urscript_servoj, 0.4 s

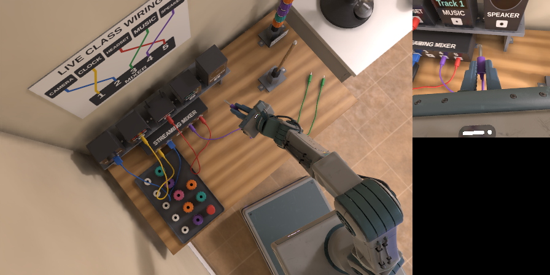R joints -22 31 -18 122 -40 -31 -148, 638 123 157, 72 32 -62, 40 -91 0, 13. Torso joints 485. Camera 456 333 1206, 13 -7 -99, -45 -89 0
servoj([-0.3868, 0.5447, -0.3136, 2.1287, -0.6931, -0.5411, -2.5793])
rq_move(225)
set_torso([0.485])

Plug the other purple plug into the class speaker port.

servoj([-0.4618, 0.6990, -0.3860, 1.9546, -0.4450, -0.4519, -2.5891])
rq_move(255)
